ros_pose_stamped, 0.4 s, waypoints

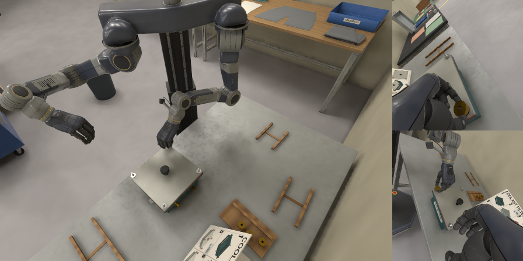R 266 -436 322, 0 -1 -100, 26 97 -1, 40, tips 15 19 124, 21 74 126, 4 74 125, -13 75 122, -28 76 109. L 240 -136 128, 0 0 -100, -60 80 0, 12, tips 15 -29 124, 16 -68 125, 7 -45 70, -10 -42 63, -22 -41 56. Base. Camera 855 -88 916, -64 10 -76, 22 97 -5
right_pose: {position: {x: 0.2664, y: -0.4358, z: 0.3216}, orientation: {x: -0.132, y: -0.991, z: 0.003, w: 0.000}}
right_gripper: {position: 0.0397}
right_thumb: {thumb_x: 0.0150, thumb_y: 0.0192, thumb_z: 0.1244}
right_index: {index_x: 0.0213, index_y: 0.0742, index_z: 0.1256}
right_middle: {middle_x: 0.0043, middle_y: 0.0736, middle_z: 0.1254}
right_ring: {ring_x: -0.0130, ring_y: 0.0747, ring_z: 0.1220}
right_little: {little_x: -0.0276, little_y: 0.0761, little_z: 0.1093}
left_pose: {position: {x: 0.2400, y: -0.1358, z: 0.1280}, orientation: {x: 0.314, y: -0.950, z: 0.000, w: 0.002}}
left_gripper: {position: 0.0122}
left_thumb: {thumb_x: 0.0146, thumb_y: -0.0293, thumb_z: 0.1238}
left_index: {index_x: 0.0161, index_y: -0.0681, index_z: 0.1255}
left_middle: {middle_x: 0.0068, middle_y: -0.0449, middle_z: 0.0699}
left_ring: {ring_x: -0.0097, ring_y: -0.0421, ring_z: 0.0625}
left_little: {little_x: -0.0217, little_y: -0.0411, little_z: 0.0559}
base: {forward: 0.0000, left: 0.0000, turn_left: 0.000}

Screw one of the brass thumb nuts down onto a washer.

right_pose: {position: {x: 0.2666, y: -0.4357, z: 0.3216}, orientation: {x: -0.132, y: -0.991, z: 0.003, w: 0.000}}
right_gripper: {position: 0.0398}
right_thumb: {thumb_x: 0.0152, thumb_y: 0.0190, thumb_z: 0.1244}
right_index: {index_x: 0.0213, index_y: 0.0737, index_z: 0.1256}
right_middle: {middle_x: 0.0043, middle_y: 0.0735, middle_z: 0.1253}
right_little: {little_x: -0.0280, little_y: 0.0766, little_z: 0.1093}
left_pose: {position: {x: 0.2403, y: -0.1355, z: 0.1276}, orientation: {x: 0.314, y: -0.950, z: 0.000, w: 0.002}}
left_gripper: {position: 0.0000}
left_thumb: {thumb_x: 0.0070, thumb_y: -0.0450, thumb_z: 0.1217}
left_index: {index_x: 0.0244, index_y: -0.0523, index_z: 0.1223}
left_middle: {middle_x: 0.0067, middle_y: -0.0450, middle_z: 0.0692}
left_ring: {ring_x: -0.0097, ring_y: -0.0421, ring_z: 0.0627}
left_little: {little_x: -0.0209, little_y: -0.0412, little_z: 0.0551}
base: {forward: -0.0001, left: -0.0001, turn_left: 0.000}
